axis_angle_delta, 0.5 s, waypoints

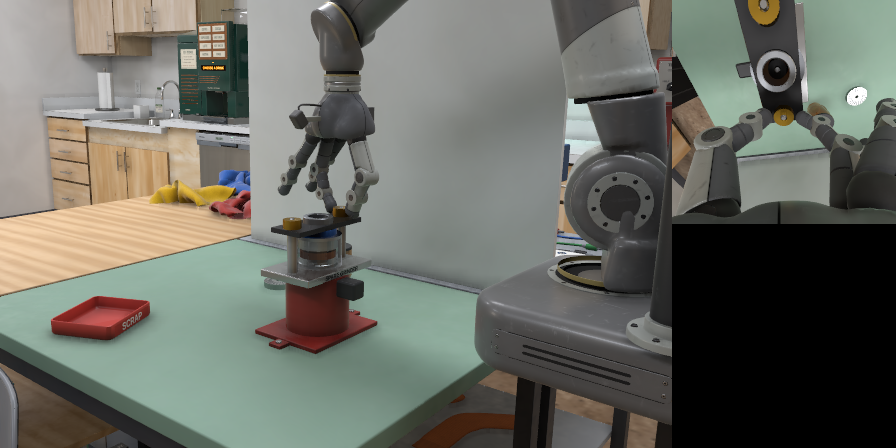R 506 -10 207, 0 0 -100, 99 -16 0, 32, tips 0 -29 176, 30 119 161, 0 27 178, -30 119 161. Camera -218 831 415, 64 -74 -22, -75 -66 1

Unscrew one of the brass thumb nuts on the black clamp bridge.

position: 0.0 0.0 0.5; rotation: 0.00 0.00 -1.00 55.9; gripper: 3.3; thumb: 0.0 0.0 0.0; index: 0.0 0.5 -0.4; middle: 0.0 0.0 0.0; ring: 0.0 0.4 -0.4
